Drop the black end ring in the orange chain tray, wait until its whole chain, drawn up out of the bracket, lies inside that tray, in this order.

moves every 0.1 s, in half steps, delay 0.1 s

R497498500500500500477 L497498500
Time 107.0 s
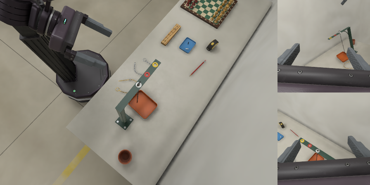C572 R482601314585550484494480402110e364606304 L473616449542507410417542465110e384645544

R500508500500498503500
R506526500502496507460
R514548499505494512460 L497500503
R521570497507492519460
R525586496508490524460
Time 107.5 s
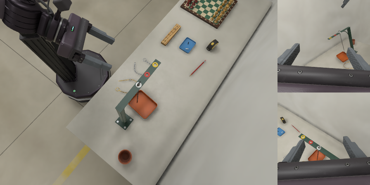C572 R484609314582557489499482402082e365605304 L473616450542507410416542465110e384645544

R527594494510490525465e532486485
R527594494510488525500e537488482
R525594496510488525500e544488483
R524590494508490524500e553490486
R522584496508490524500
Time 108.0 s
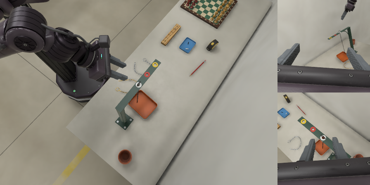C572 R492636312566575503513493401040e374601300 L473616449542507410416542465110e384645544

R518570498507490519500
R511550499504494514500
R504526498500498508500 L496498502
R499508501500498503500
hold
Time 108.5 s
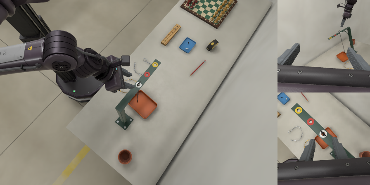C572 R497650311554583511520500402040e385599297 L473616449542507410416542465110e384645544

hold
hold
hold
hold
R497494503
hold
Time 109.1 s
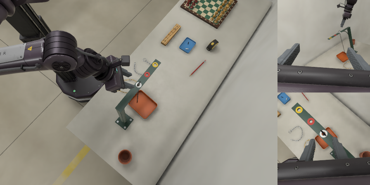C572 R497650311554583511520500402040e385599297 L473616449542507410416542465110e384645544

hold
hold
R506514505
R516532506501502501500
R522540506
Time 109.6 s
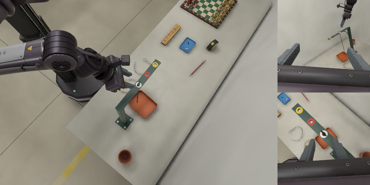C572 R497651311554583511520500402040e386599297 L473616449542507410417542465110e384645544

R525540508
R520534507
R514524505499500499491
R506514505
R502504504
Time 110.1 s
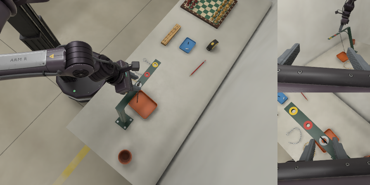C572 R504662313554584511519500402040e392599296 L473616449542507410416542465110e384645544

R499500501
hold
hold
R497498503500500500470
hold
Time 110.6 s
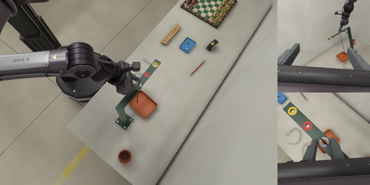C572 R504662313554583511519500402031e393599296 L473616449542507410416542465110e384645544

hold
hold
hold
hold
R497482500
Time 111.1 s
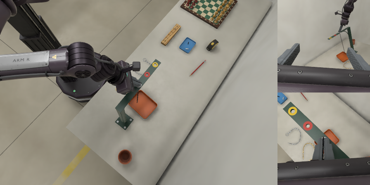C572 R504662313554583511519500402002e393599296 L473616449542507410416542465110e384645544

R497462500
R496432502501498499500
R497410503e511506499
R497396503e525510499
R497396503
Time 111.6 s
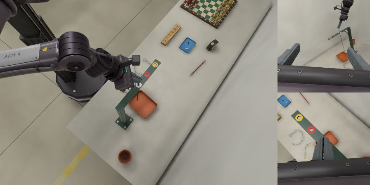C572 R504649313555583512520501402002e393599296 L473616449542507410416542465110e384645544

R499424501499500501500
R499454501
R499466501
R497466503
R497464503e513490501
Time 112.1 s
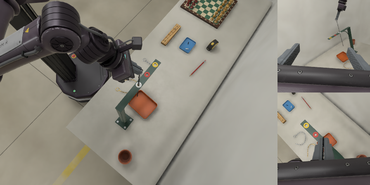C572 R504631313554583511520500402002e399599296 L473616449542507410416542465110e384645544

R496466502e507480501 Le500494500
R496466502e504476504
R497466503e504472504
R499464501e502466504
R499462501e502468504
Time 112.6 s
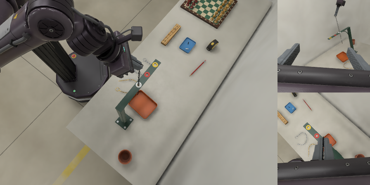C572 R504622313554583511520500402002e401594297 L473616449542507410416542465110e384645544

R497460503e502472504
R497462503e503470505
R496456502e500460508
R494432500e491428519
R496412502e481398534
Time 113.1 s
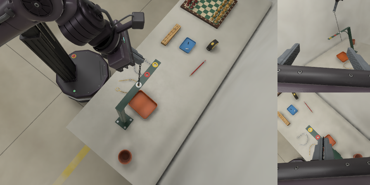C572 R504611313554583511520500402002e401584298 L473616449542507410417542465110e384645545

R496400504e479384551
R498398506500500497500e481390561
R496416507501502496500e483424549
R492442509501504493500e483468522
R491472510502506486500e478512491
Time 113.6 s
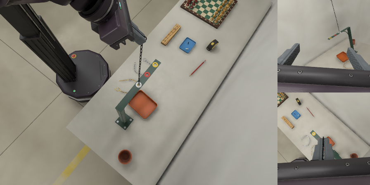C572 R504586313555583511519500402002e395557311 L473616450542507410417542464110e384645545

R488490513503510481500
R485498516504512477500e463550472
R484498521503514476500e458548478
R484498524503514476500e462550480
R486500525501514474500
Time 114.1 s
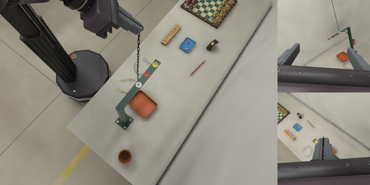C572 R501583317570571507509500400002e386566306 L473616449542507409416542465110e384645544

R487514523500514476500
R487530521500512476500
R490558515499512475500
R492582509499514475500
R495596509499514475500e440544511
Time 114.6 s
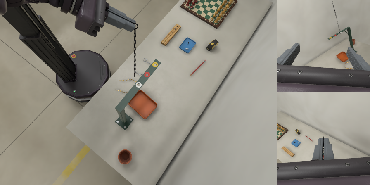C572 R499590323585552497497499400002e375583302 L473616449542507410416542465110e384645545

R495596506499512475500e449534516
R496566504499508483500
R497532500500504492500
R497518500500502497500
R497514500500502497500
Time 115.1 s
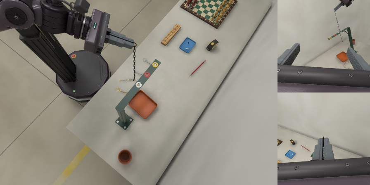C572 R499610324593536488487500401002e364590305 L473616449542507410416542465110e384645545

R496512499500502497500
R496512499500502497500
R497512500498502496500
R497512503
R497512503500502497500
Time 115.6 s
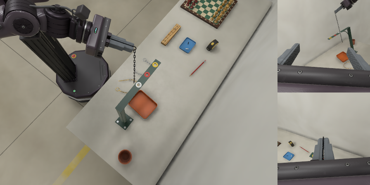C572 R498614324593533486485500401002e362590306 L473616449542507410416542465110e384645544

R497512500500502497500
R496512499498502496500
R492510491498506496500e493538499
R489510485500506494500e490594496
R494512495e500624497
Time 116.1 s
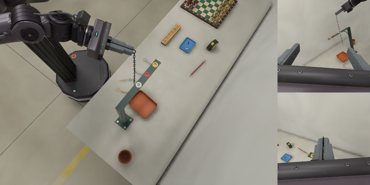C572 R498618323594530483482500402002e361593306 L473616450542507410416542465110e384645545

R500514508e521628500
R500514503497502497500e522630517
R497516497498504496500e521640537
R500516508501500496500e528638549
R502514513500500494500e526608552
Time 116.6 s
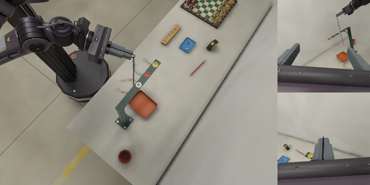C572 R498623322594527480480500402002e364630311 L473616449542507410416542465110e384645544

R499514507e514580550
R499514504498500496500e504554544
R500514506500500494500e486516522
R499516501500502494500e473484503
R496516499500504494500e470474497
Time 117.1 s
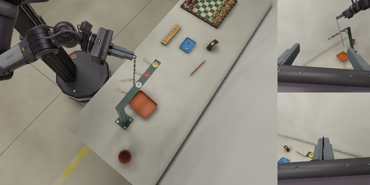C572 R499627324595523480480500402002e366649322 L473616450542507410416542465110e384645544

R496516499500502494500e474474496
R497516500500502494500e478476494
R497518500498504496500e486482495
R497518500498502496500e490490499
R497518500498502496500e492494500
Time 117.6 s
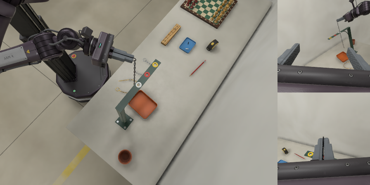C572 R499632324596518477477500403002e359642321 L473616449542507410416542465110e384645544

R497518500498502496500e496496502
R497518500500502497500e496498502
R497518500500502497500e499500501
R497518500498502496500e499502501
R496518499498502496500e501500499
